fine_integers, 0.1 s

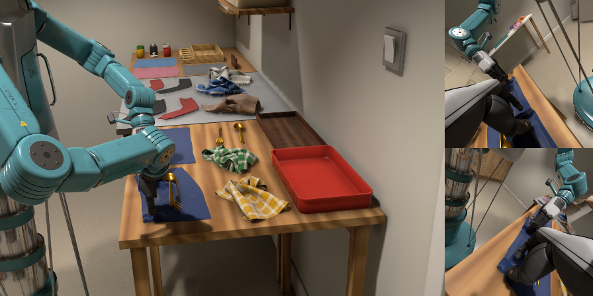R 361 -129 34, 0 0 -100, -4 100 0, 12, tips 15 28 124, 15 66 126, 6 44 74. L 353 39 37, 0 0 -100, -3 100 0, 12, tips 15 -28 124, 15 -66 126, 7 -44 74. Base. Camera 347 -1220 603, 17 92 -37, 98 -19 -3
36120,-12911,3442,590,-31384,-40,1199,1521,2803,12450,1530,6618,12552,643,4386,7397,35297,3852,3738,-536,31397,12,1236,1508,-2755,12447,1508,-6632,12575,658,-4350,7415,0,0,0

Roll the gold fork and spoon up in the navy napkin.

36318,-13111,5242,585,-31373,-40,1192,1513,2815,12450,1553,6604,12544,634,4427,7338,35583,4652,5838,-537,31484,14,1245,1504,-2767,12447,1486,-6630,12587,654,-4365,7426,-2,-3,0
